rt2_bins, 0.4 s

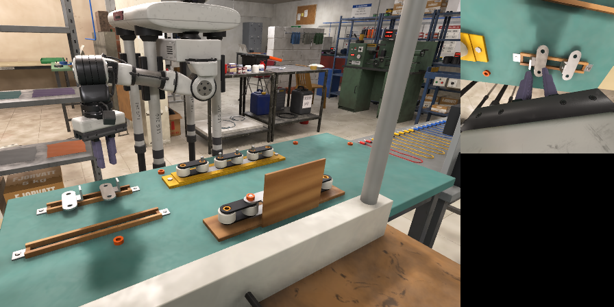R 530 -449 103, 0 1 -100, 28 -96 0, 21. Base. Camera 1245 -577 399, -75 54 -38, 58 81 2

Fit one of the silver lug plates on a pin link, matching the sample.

0 123 82 119 128 129 73 207 128 128 128
